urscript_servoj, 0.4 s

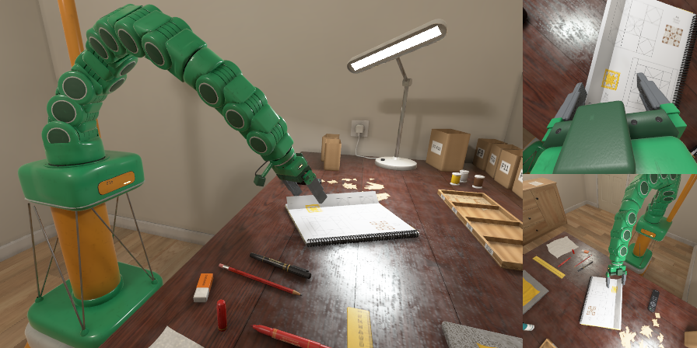R joints -28 17 27 18 -6 9 -75, 842 81 817, 45 33 -83, 77 -61 18, 94. Camera 969 -623 1103, -34 89 -30, 94 35 -1
servoj([-0.4814, 0.2884, 0.4764, 0.3142, -0.0972, 0.1499, -1.3103])
rq_move(0)

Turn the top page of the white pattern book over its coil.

servoj([-0.2651, 0.2707, 0.3041, 0.4167, -0.0877, -0.0033, -0.9960])
rq_move(92)
